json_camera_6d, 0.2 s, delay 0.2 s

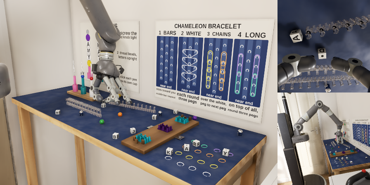R -148 38 1052, -8 100 4, 71 8 -70, 23, tips 0 -25 158, 30 125 157, 0 22 160, -30 125 157. Base. Camera 336, 0 -97 -26
{"arm": {"position": [-0.148, 0.038, 1.052], "rotation": [0.698, 0.023, 0.716, 0.712, 0.084, -0.697], "gripper": 0.023, "thumb": [0.000, -0.025, 0.158], "index": [0.030, 0.125, 0.157], "middle": [0.000, 0.022, 0.160], "ring": [-0.030, 0.125, 0.157]}, "base": [0.000, 0.000, 0.000]}

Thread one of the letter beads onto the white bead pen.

{"arm": {"position": [-0.147, 0.053, 1.056], "rotation": [0.709, 0.019, 0.705, 0.701, 0.080, -0.708], "gripper": 0.013, "thumb": [0.000, -0.020, 0.158], "index": [0.030, 0.125, 0.156], "middle": [0.000, 0.017, 0.160], "ring": [-0.030, 0.124, 0.157]}, "base": [0.000, 0.000, 0.000]}
